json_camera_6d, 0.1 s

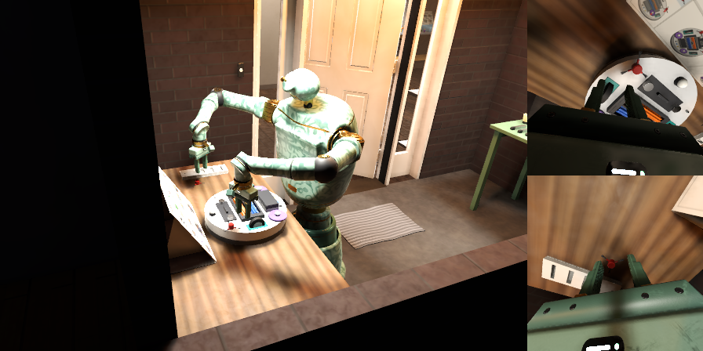R -298 -34 1915, -2 88 48, -52 40 -75, 44. L -77 142 1525, -2 86 51, -73 -36 58, 36. Base. Camera 1022, 3 -87 -49
{"right": {"position": [-0.298, -0.034, 1.915], "rotation": [0.855, 0.265, -0.446, -0.519, 0.401, -0.755], "gripper": 0.044}, "left": {"position": [-0.077, 0.142, 1.525], "rotation": [-0.684, 0.356, -0.636, -0.729, -0.359, 0.583], "gripper": 0.036}, "base": [0.000, 0.000, 0.000]}

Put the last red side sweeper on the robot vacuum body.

{"right": {"position": [-0.321, -0.020, 1.959], "rotation": [0.855, 0.271, -0.443, -0.519, 0.400, -0.756], "gripper": 0.044}, "left": {"position": [-0.019, 0.142, 1.504], "rotation": [-0.840, 0.256, -0.478, -0.542, -0.427, 0.724], "gripper": 0.036}, "base": [0.000, 0.000, 0.000]}
